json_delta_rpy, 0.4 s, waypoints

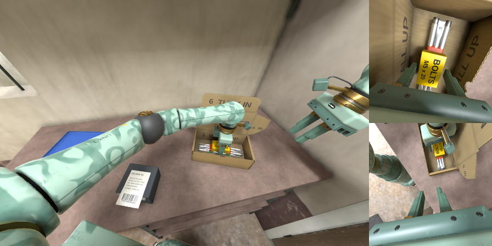R 485 -249 1092, -4 35 -94, 100 9 -1, 30. L 533 -48 899, 4 0 -100, -100 -8 -4, 65. Base. Head 15 43. Camera 146 22 1378, 70 20 -68, 27 -96 0

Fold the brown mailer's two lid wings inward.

{"right": {"position": {"x": 0.0, "y": 0.2, "z": 0.0}}, "left": {"position": {"x": -10.3, "y": 17.7, "z": 59.5}, "rotation": {"roll": -1.8, "pitch": 0.4, "yaw": 0.1}, "grip": 0.53}, "base": {"forward": 0.1, "left": -0.1, "turn_left": 0.0}}
